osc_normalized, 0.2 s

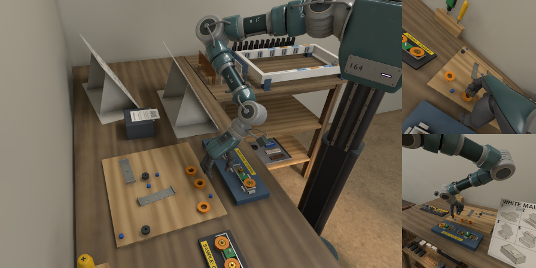R 385 -257 85, -1 0 -100, 87 -49 -1, 46, tips 15 16 125, 24 77 126, 6 77 125, -10 40 66, -21 39 60. Base. Camera 968 119 754, -63 -49 -60, -64 77 4

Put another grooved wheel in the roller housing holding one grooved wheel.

[0.123, -0.170, -0.057, 0.000, 0.000, 0.000, 0.05, 0.000, 0.000, 0.000, 0.000, 0.000, 0.000, 0.000, 0.000, 0.000, 0.000, 0.000, 0.000, 0.000, 0.000, 0.000, 0.000, 0.000, 0.000]
